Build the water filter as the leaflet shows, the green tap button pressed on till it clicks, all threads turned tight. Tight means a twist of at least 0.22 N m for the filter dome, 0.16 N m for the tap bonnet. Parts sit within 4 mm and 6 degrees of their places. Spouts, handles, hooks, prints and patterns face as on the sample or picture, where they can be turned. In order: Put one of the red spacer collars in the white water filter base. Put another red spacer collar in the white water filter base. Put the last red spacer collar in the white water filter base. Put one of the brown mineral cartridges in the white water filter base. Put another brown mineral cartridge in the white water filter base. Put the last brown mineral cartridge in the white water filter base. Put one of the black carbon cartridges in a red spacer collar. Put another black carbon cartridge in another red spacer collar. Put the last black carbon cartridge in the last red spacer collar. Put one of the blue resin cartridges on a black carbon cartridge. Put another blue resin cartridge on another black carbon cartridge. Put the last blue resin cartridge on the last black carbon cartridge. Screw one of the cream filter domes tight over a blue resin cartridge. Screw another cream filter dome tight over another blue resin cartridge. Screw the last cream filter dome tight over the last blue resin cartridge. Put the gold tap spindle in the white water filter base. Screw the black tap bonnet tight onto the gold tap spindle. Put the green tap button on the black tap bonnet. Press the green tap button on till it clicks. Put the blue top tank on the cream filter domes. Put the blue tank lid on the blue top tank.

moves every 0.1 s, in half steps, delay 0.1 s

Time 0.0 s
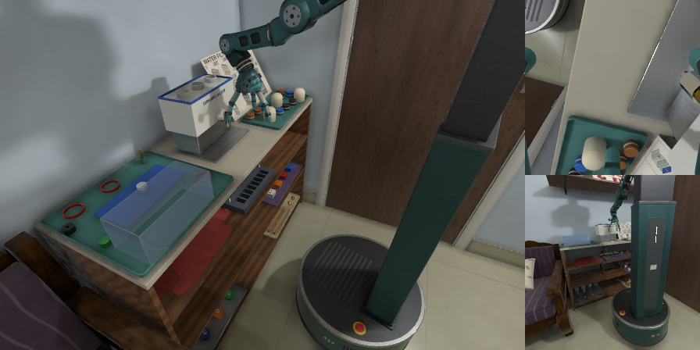C537 R487609490500600500421500561148t500416653i573542653m427542653e525526469

hold
R509506507500496500500t500506500i495497500m505497500
R522514517500488500500t500512500i490494500m510494500
R538526531500476500500t500511500i490494500m510494500
R552534544500468502500t500509500i491495500m509495500
R563540548500462502500t500506500i491495500m509495500
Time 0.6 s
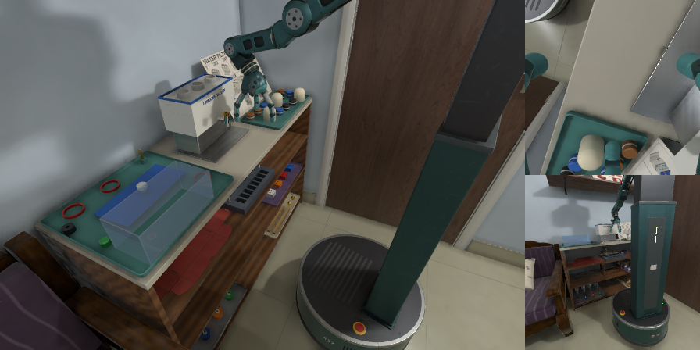C537 R492613495500600500414500551128t500428653i562536653m438536653e527528470

R567538552500462502500t500505500i491495500m509495500
R567532550500460500500t500505500i491495500m509495500
R571528549500460500500t500507500i491495500m509495500
R577520549502460502500t500508500i491495500m509495500
R586512545502462502500t500508500i490494500m510494500
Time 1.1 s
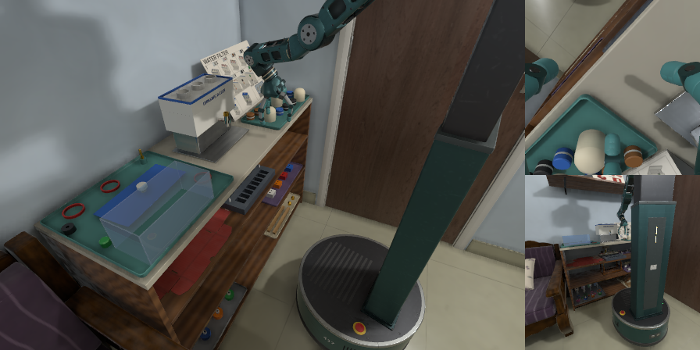C537 R510621508498600499402499518101t500437653i549529653m451528653e539538472

R596498540502464502500t500508500i490494500m510494500
R601486535504466501500t500508500i491495500m509495500
R605474529504470501500t500508500i496497500m504497500
R604464523502476502500t500509500i497498500m503498500
R603456519502480500500t500500499i498499499m502499499
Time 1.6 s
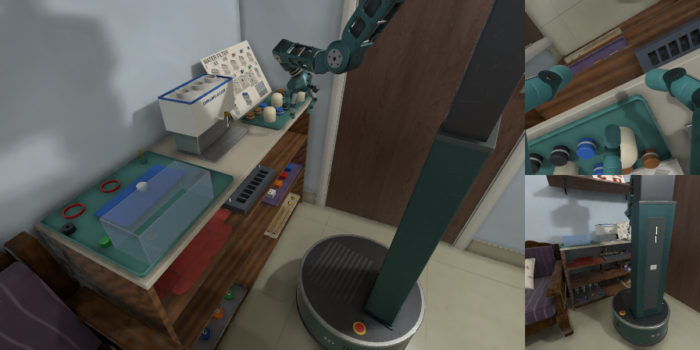C537 R536618517496600500401496488075t500450653i538522653m462522653e559553465

R601452515502482500500t500512498i482490495m518490495
R601448513502486500500t500503500i499500500m501500500
R598446512502488500500t500505501
R598444512502490498500t500500501
R598444510502490498500t500501500
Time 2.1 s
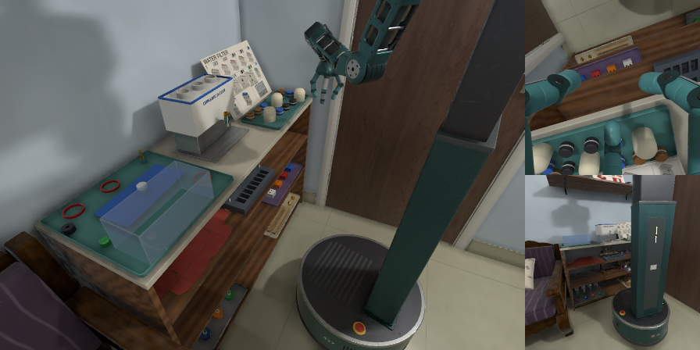C537 R563605521495600501403496474064t500458653i534520652m466520652e574559457

R598444508499490496500
R598444508499492496500
R596442510500492498500
R596442510500492498500
R598442510500492498500
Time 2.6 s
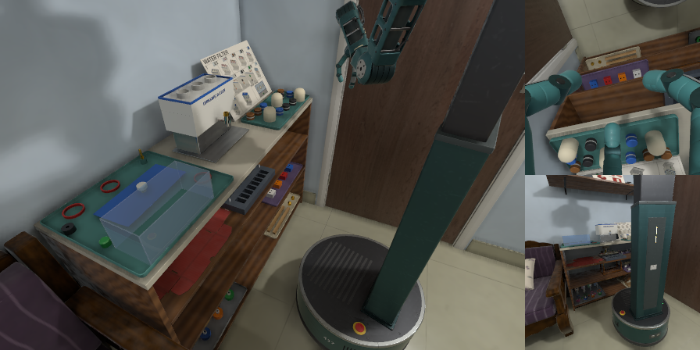C537 R588590523497600501406497467066t500458653i536521653m464521653e581560457

R598444510500492498500
R598444510500492498500
R598442510499490496500
R598442510500490498500
R598444510500490498500
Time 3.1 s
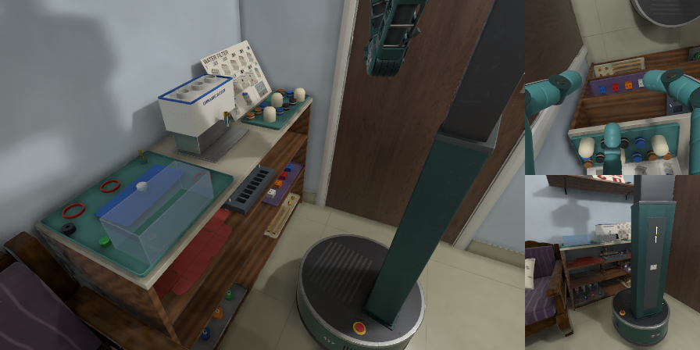C537 R614575526498600500409498459066t500458653i536521653m464521653e590557465

R598444510500492498500
R596444508500492498500
R596442508500492498500
R598442508500490498500
R596444508500490498500
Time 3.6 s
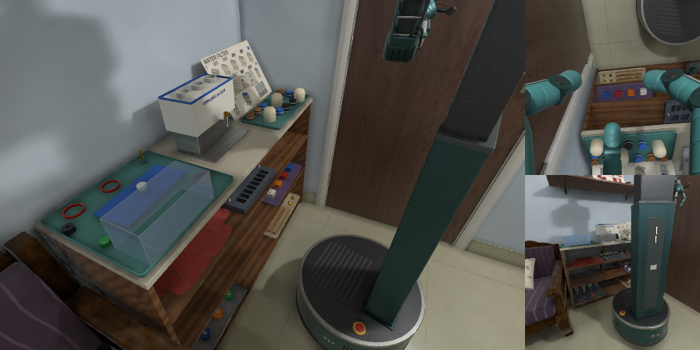C537 R640560528499600500412499452066t500458653i536521653m464521653e604550476

R592446508502492498500
R577454506502494498500
R555466503500496498500
R531482502
R510492501
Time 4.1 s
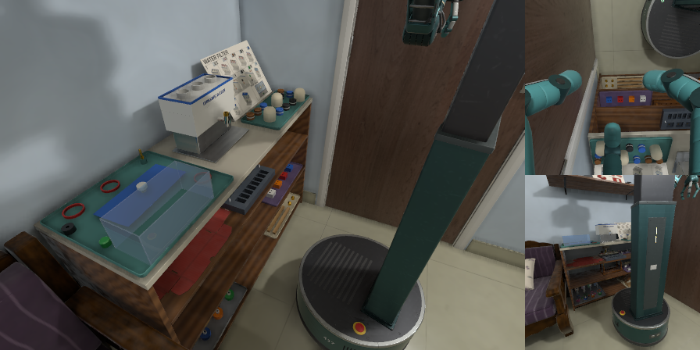C537 R660548529500600500415499447066t500458653i536521653m464521653e619539483

hold
R498500500
hold
B500500502
B500500508
B499500517
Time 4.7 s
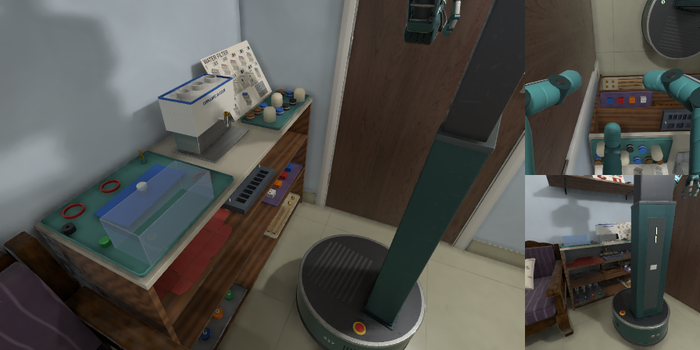C537 R660548530500600500415500447066t500458653i536521653m464521653e620538483

B498500527
R498500500500498500500 B498500535
R498500500 B498500543
B497500550
B497500557
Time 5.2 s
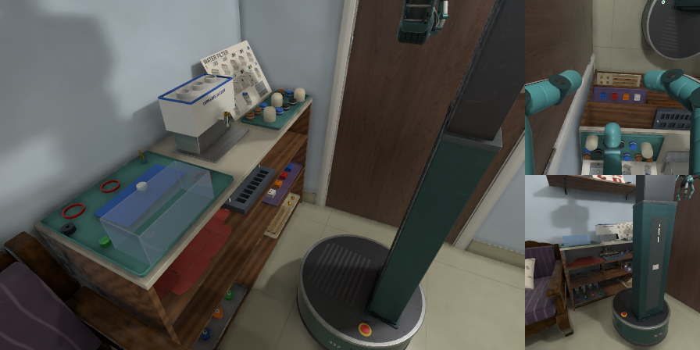C537 R650548535500600500422500438066t500458653i536521653m464521653e614538484

B497500564
B496500569
R498498500 B496500574
B496500578
B496500582
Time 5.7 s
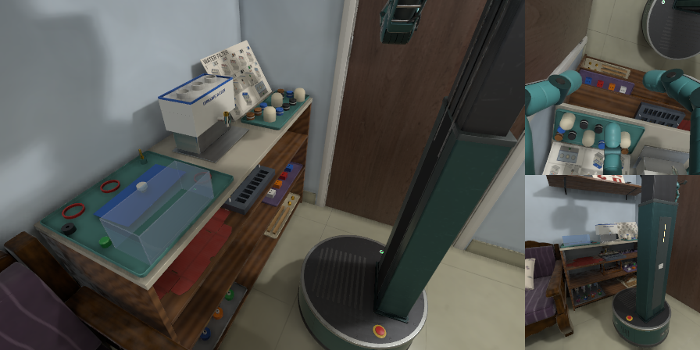C537 R623548542500600500438500421066t500458653i536521653m464521653e600538484

R498500498 B495500584
B495500585
B495500586
B495500586
B495500585
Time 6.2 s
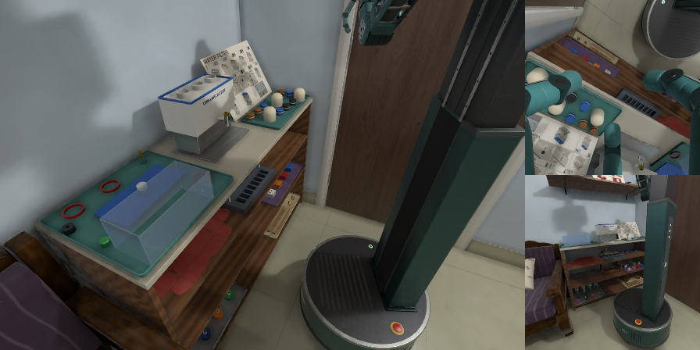C537 R587548541500600500465500406066t500458653i536521653m464521653e583538480

B496500583
B496500581
R500500500 B496500576
B496500571
B496500566
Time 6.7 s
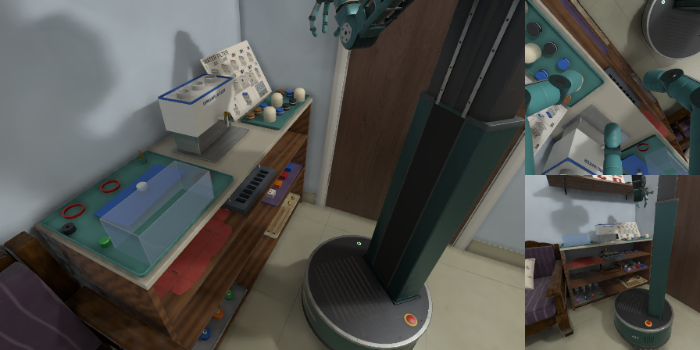C537 R554548531500600500494500400066t500458653i536521653m464521653e568538471

B496500560
B497500553
R502500502 B498500545
B498500537
B498500529
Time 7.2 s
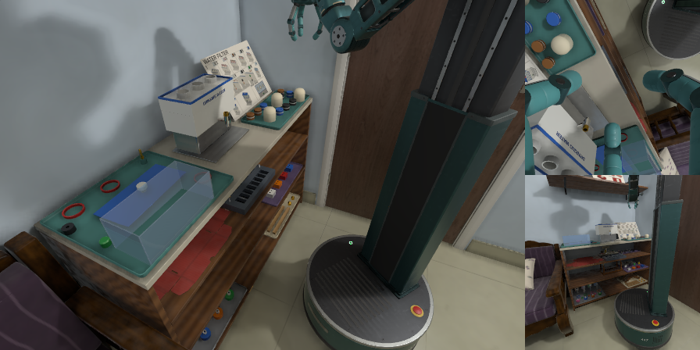C537 R534548518500600500515500401066t500458653i536521653m464521653e560538462

B498500521
B499500512
R502500502 B501500504
B509500500
B519500499
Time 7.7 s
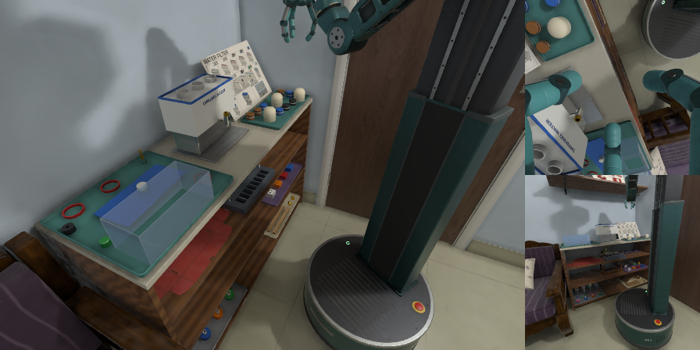C537 R528548513500600500522500402066t500458653i536521653m464521653e558538459

B531500498
B542500498
B552500498
B559500498
B564500499
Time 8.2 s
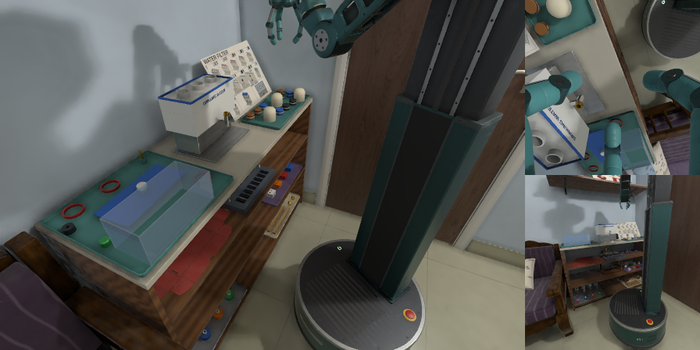C537 R514548504500600500522500402066t500458653i536521653m464521653e543538449

B567500499
B568500499
B567500499
B564500500
B559500500
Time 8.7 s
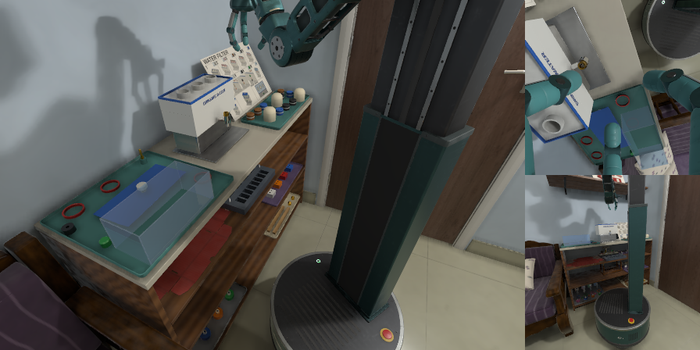C537 R484548485500600500521500402066t500458653i536521653m464521653e514538431

B552500500
B544500500
B534500500
B522500500
B510500500
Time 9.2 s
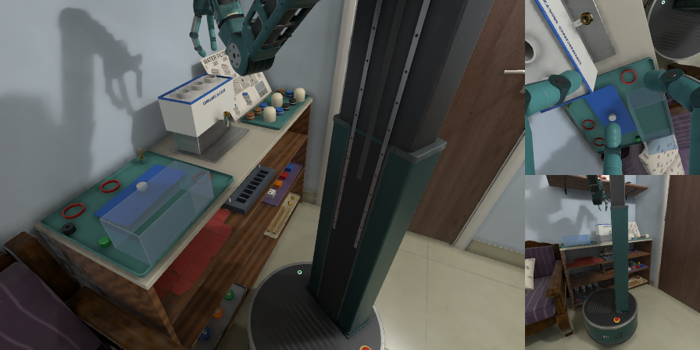C537 R462548471501600500521500402066t500458653i536521653m464521653e492538417

B502500496
B500500486
B500500471
R500500500 B502500457
R498500498500502500500 B502500445
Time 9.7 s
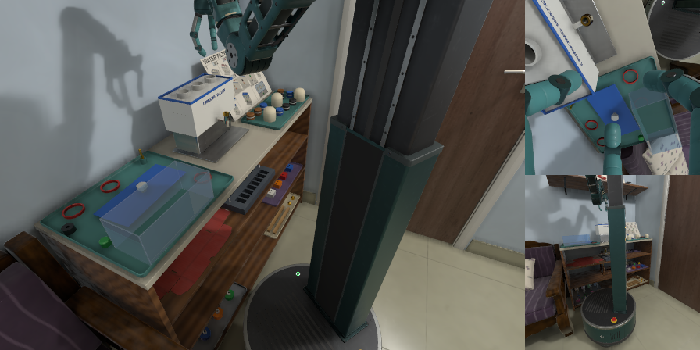C537 R465548474500600500517500402066t500458653i536521653m464521653e492538418

R498500500 B503500436
R502500502 B503500428
B503500424
B502500421
B502500422
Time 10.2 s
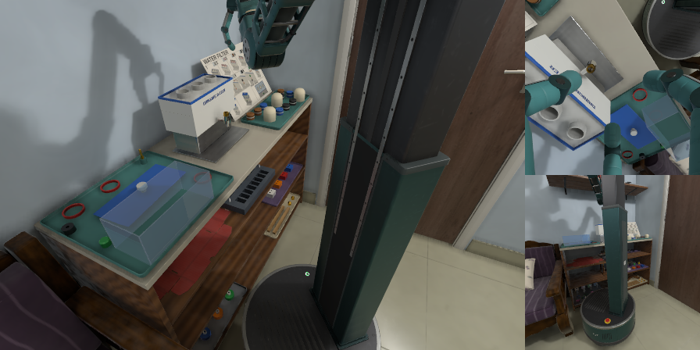C537 R488548489500600500493500400066t500458653i536521653m464521653e502538428

B503500425
B503500431
B503500438
B502500448
B501500461
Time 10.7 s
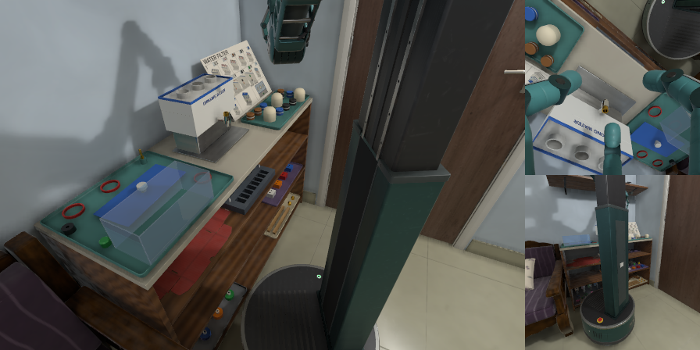C537 R518548498500600500467500406066t500458653i536521653m464521653e515538437

B501500474
R498498498 B501500488
R496498499
hold
R498500500
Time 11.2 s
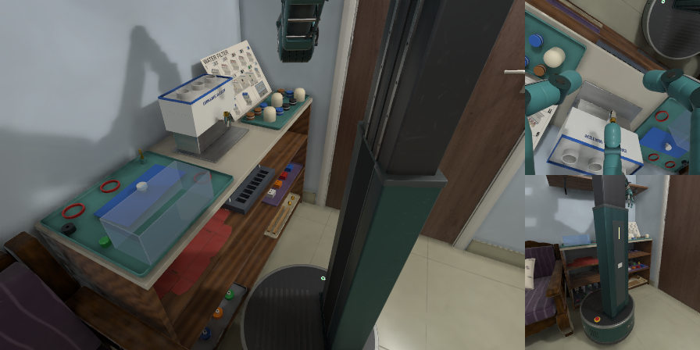C537 R528548500500600500459500409066t500458653i536521653m464521653e520538439

hold
hold
hold
R500502500
R500508500e500510500
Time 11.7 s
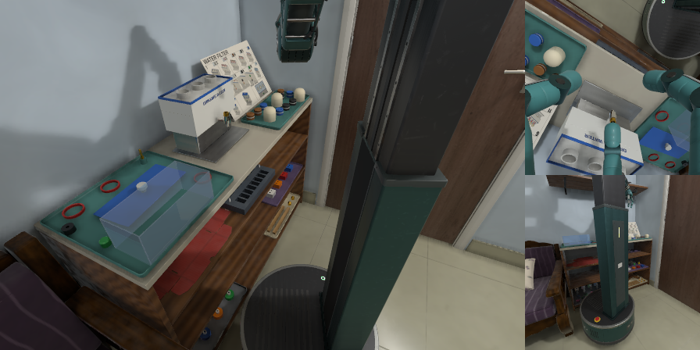C537 R527548500500600500459500409066t500458653i536521653m464521653e520538439

R500518498e500518500
R500526498e500526500
R500532500e500532500
R500538500e500538500
R500544500e500542498
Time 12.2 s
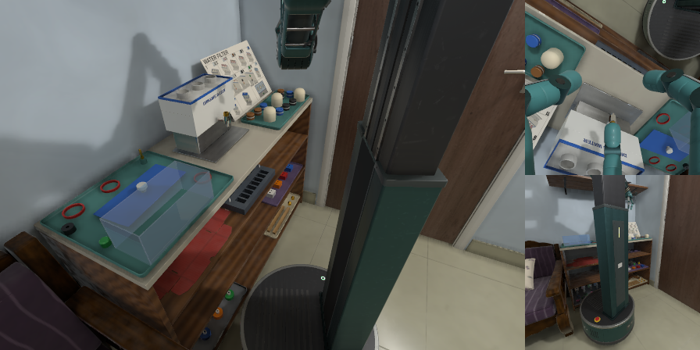C537 R527553500500600500459500409066t500458653i536521653m464521653e520544438

R500552500e499546494
R500548500e499544496
R500540500e500540500
R500536500e500540502
R500542500e500544500
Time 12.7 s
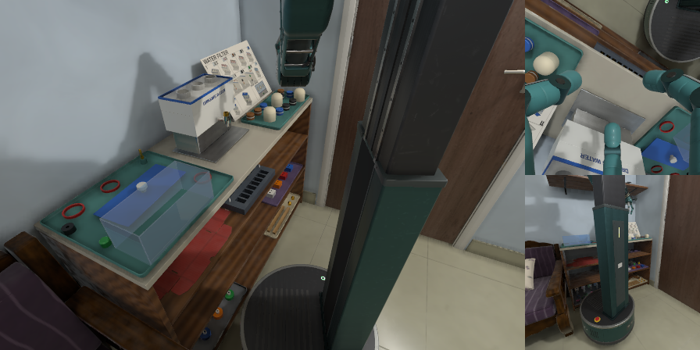C537 R527566500500600500459500409066t500458653i536521653m464521653e520555438

R500544500e500544500
R500542500e500542500
R500542498e500542500
R500540498e500542500
R500540500e500540502
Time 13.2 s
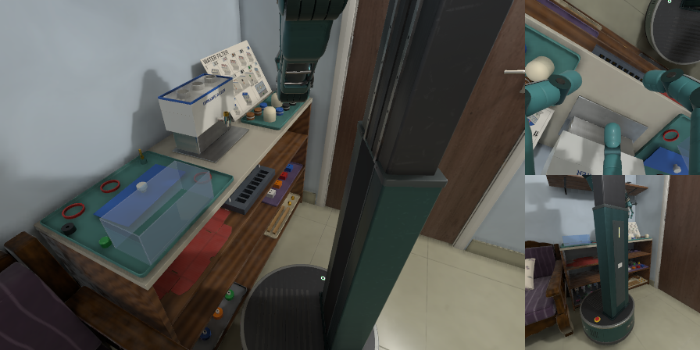C537 R527577500500600500459500409066t500458653i536521653m464521653e520566438

R500540500e500542500
R500542500e500542500
R500542500e500542500
R500540500e500540502
R500542500e500542500
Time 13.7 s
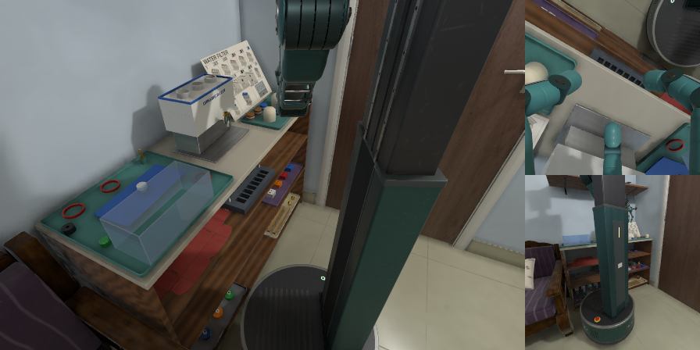C537 R527588500500600500459500409066t500458653i536521653m464521653e520577438

R500542500e500542500
R500542500e500542500
R500540500e500542500
R500542500e500542500
R500540498e500542500
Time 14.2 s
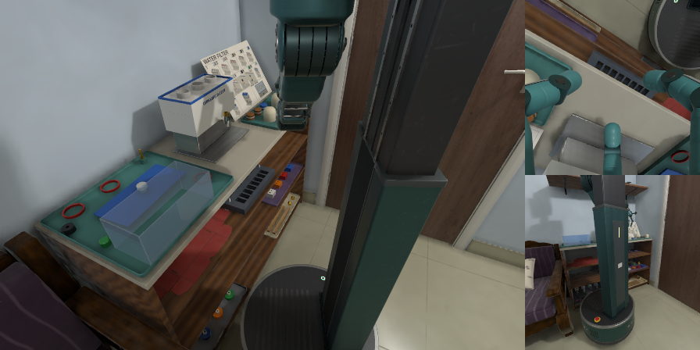C537 R527599500500600500459500409066t500458653i536521653m464521653e520588438

R500542498e500542500
R500540500e500542500
R500542500e500542500
R500542500e500542500
R500542500e500542500
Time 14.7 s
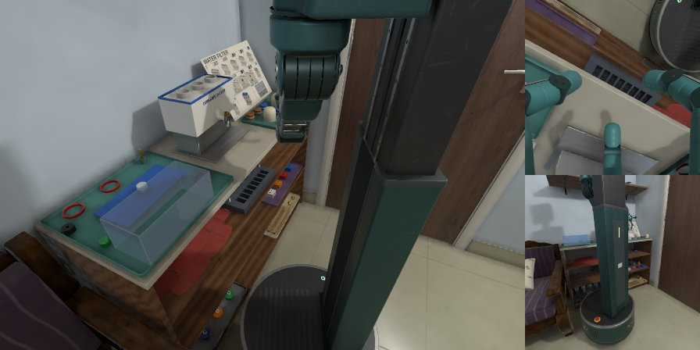C537 R527610500500600500459500409066t500458653i536521653m464521653e520599438

R500542500e500542500
R500542500e500542500
R500540500e500542500
R500540500e500540502
R500542500e500542500
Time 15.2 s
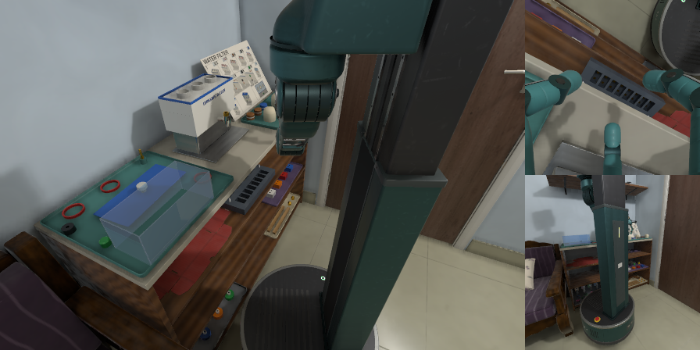C537 R527621500500600500459500409066t500458653i536521653m464521653e520610438

R500542500e500542500
R500536498e500540502
R500528500e499534506
R500520500e499526506
R500512500
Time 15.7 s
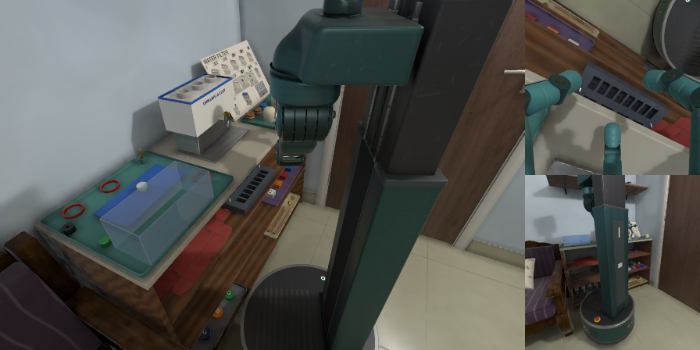C537 R527631500500600500459500409066t500458653i536521653m464521653e520621438

hold
hold
hold
hold
R484500486504500499500
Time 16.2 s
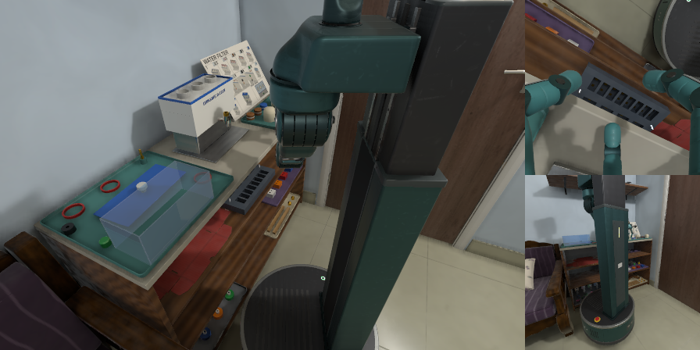C537 R527632500500600500459500409066t500458653i536521653m464521653e520622439

R466496468510502497500
R443492447517504494500
R427490431523506491500
R415490422525508489500
R413488418525510489500
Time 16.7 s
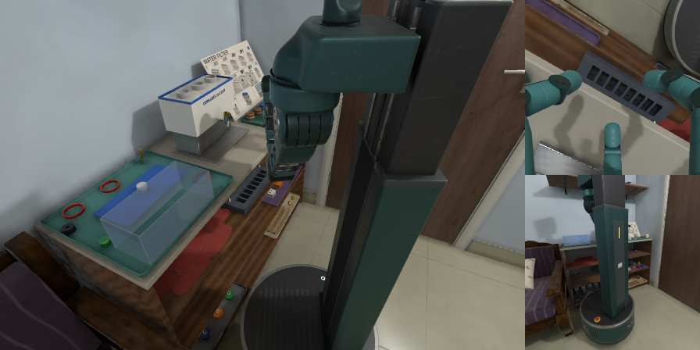C537 R515630488505599514457515411066t500458653i536521653m464521653e512629430

R415486416523510489500
R417482416523506491500
R419478416523504491500
R420476413521500491500
R420472413519496493500
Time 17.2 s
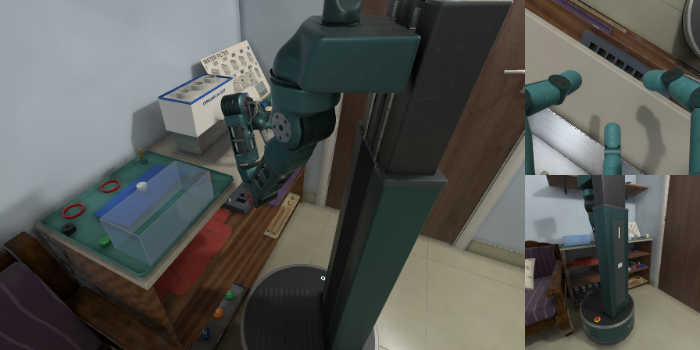C537 R493625467515592535454538420066t500458653i536521653m464521653e496637411

R423468415519494493500
R425466415517490494500
R427464415518486496500
R426462413516484496500
R428464412514484496500
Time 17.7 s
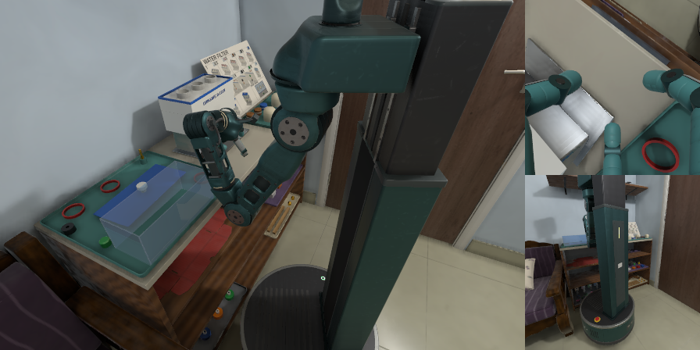C537 R474616445516584552463554424066t500458653i536521653m464521653e484638394

R428464412512482496500
R428464412512480496500
R428464410509480495500
R428466412509480495500
R428466412507480495500
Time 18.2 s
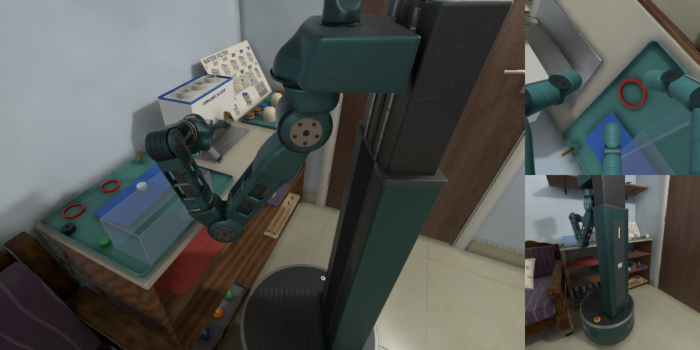C537 R455607423509577563478563426066t500458653i536521653m464521653e474634376

R427468415505480495500
R425470417505480495500
R421474419505480495500
R417476422503482496500
R412476427499484496500
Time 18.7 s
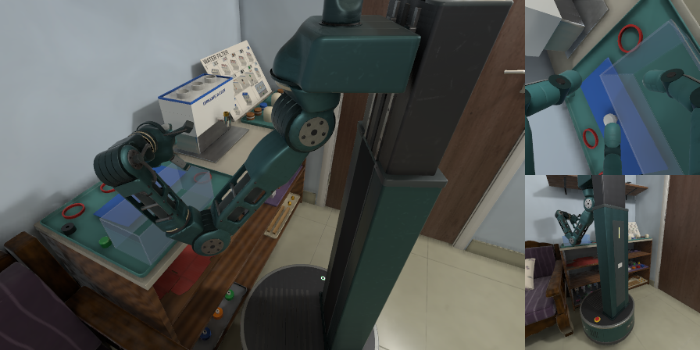C537 R435599401501572569494569428066t500458653i536521653m464521653e466627360

R407480433497486494500
R400484442497488494500
R393492455493490493500
R389498470487492494500
R386508490481494492500
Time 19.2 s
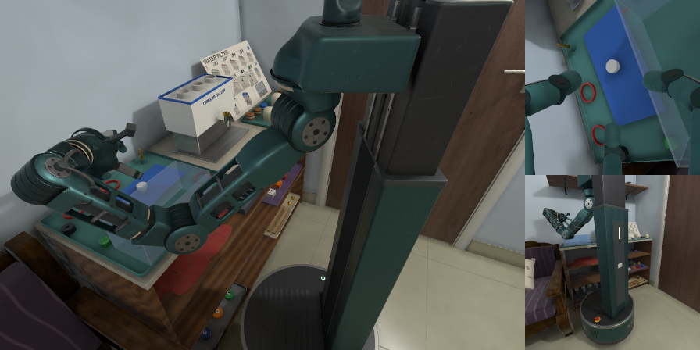C537 R409594385498574567506567426066t500458653i536521653m464521653e455612351

R389520514475496493500
R402534541467496494500
R417544563461494497500
R436550581458492499500
R449554589458492499500
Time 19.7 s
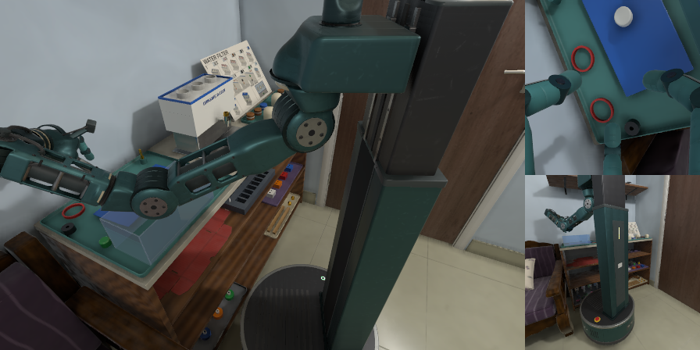C537 R384602392501589546513545412066t500458653i536521653m464521653e442594360

R462558594458492499500
R468558595460492501500
R476562596460492501500
R481562589464492501500
R489552568472494502500
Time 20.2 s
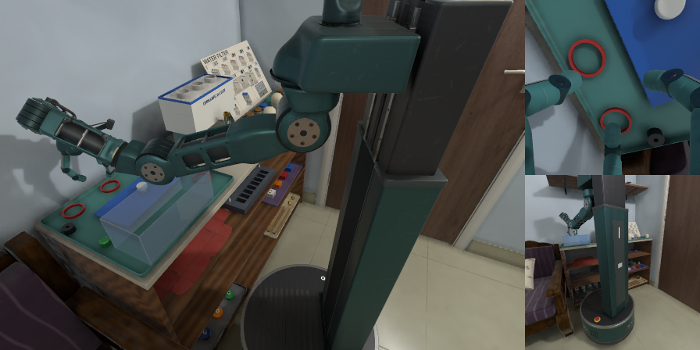C537 R375618414501599511520511403066t500458653i536521653m464521653e438590383

R493538543482496502500
R499520520
hold
hold
hold
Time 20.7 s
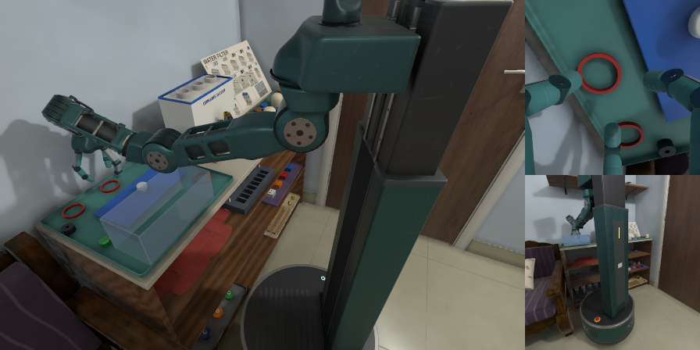C537 R374625422500600500522500402066t500458653i536521653m464521653e439588393

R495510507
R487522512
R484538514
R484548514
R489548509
